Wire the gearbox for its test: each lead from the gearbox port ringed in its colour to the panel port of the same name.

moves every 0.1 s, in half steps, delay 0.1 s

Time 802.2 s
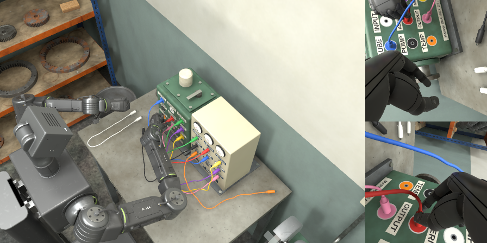C555 R477831486565554553437500578000t515531605i514546606m506537554r492536548l482535544e488806375 L427828508511567573401500515010t512476604i513445605m505464562r492466556l482467550e326801484

R493500492
R493500492
R493498492
Rt500507498i501492498
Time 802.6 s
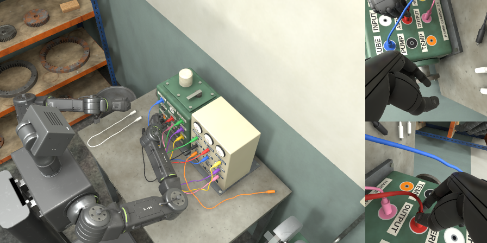C555 R477831485566554552438500578000t513531605i514546606m506537554r492536548l482535544e488806375 L428828508511568573401500515010t512476604i513445605m505464562r492466556l482467550e327801484

Ri501493498m500500501r500499501l501500501
Ri501492497
Rt501508498i501491497
Rt501507498i501492497m500500501r500500501
Rt501501499i500499499m500499504r500500502l500499502
Rt501495500i499506500m499499506r500498503
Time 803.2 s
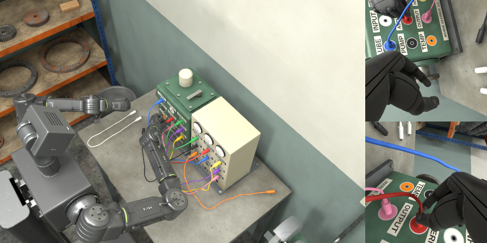C555 R476831485566554552438500578000t512531605i514546606m506537555r492535549l482535545e488807374 L428828508511567573401500515010t512476604i513445605m505464562r492466556l482467550e326800484

Rt501494500i499508500m499500506r500499505l500499502
Rt500494500i499508500
Rt500497500i500504500l500500501
Rr500500501l500500501
